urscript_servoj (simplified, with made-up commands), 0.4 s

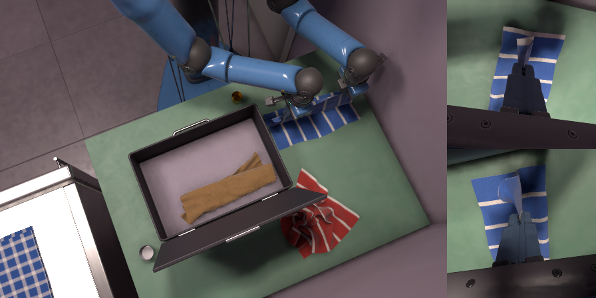R joints -51 19 84 -4 -107 -41, 377 130 100, 1 -9 -100, -100 -2 -1, 3. L joints 15 -5 117 -6 -110 -106, 382 321 115, 1 11 -99, 100 2 1, 2. Torso joints 734. Base. Camera 674 -210 1339, -21 8 -97, 37 93 0
right: servoj([-0.8934, 0.3284, 1.4722, -0.0685, -1.8628, -0.7142])
right: rq_move(248)
left: servoj([0.2666, -0.0939, 2.0452, -0.1068, -1.9126, -1.8559])
left: rq_move(250)
set_torso([0.734])
set_base([0.000, 0.000, 0.0000])

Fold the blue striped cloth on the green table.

right: servoj([-0.9461, 0.2740, 1.5759, -0.0820, -1.8987, -0.6681])
right: rq_move(255)
left: servoj([0.3022, -0.1761, 2.1566, -0.0926, -1.9169, -1.8866])
left: rq_move(255)
